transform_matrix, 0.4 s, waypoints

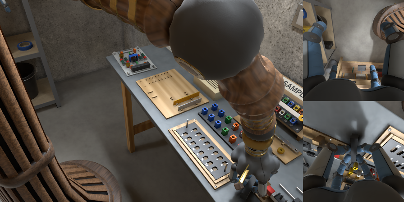R 257 -787 37, 13 -14 -98, 74 67 0, 26, tips 0 -23 178, 24 2 178, 2 23 177, -23 -2 178. L 293 652 278, 0 0 -100, 39 -92 0, 195, tips 0 110 179, 110 0 179, 0 -110 179, -110 0 179. Base. Camera -300 -779 788, 61 43 -66, 57 -82 0
right matrix: -0.657 0.742 0.132 0.257 0.728 0.670 -0.145 -0.787 -0.196 0.000 -0.981 0.037; gripper: 0.026; thumb: 0.000 -0.023 0.178; index: 0.024 0.002 0.178; middle: 0.002 0.023 0.177; ring: -0.023 -0.002 0.178
left matrix: 0.923 0.386 -0.002 0.293 0.386 -0.923 0.003 0.652 0.000 -0.004 -1.000 0.278; gripper: 0.195; thumb: 0.000 0.110 0.179; index: 0.110 0.000 0.179; middle: 0.000 -0.110 0.179; ring: -0.110 0.000 0.179
base: 0.000 0.000 0.000

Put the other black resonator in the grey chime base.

right matrix: -0.657 0.742 0.132 0.257 0.728 0.670 -0.144 -0.787 -0.196 0.001 -0.981 0.054; gripper: 0.012; thumb: 0.000 -0.014 0.174; index: 0.011 -0.002 0.172; middle: -0.001 0.011 0.171; ring: -0.012 0.001 0.172
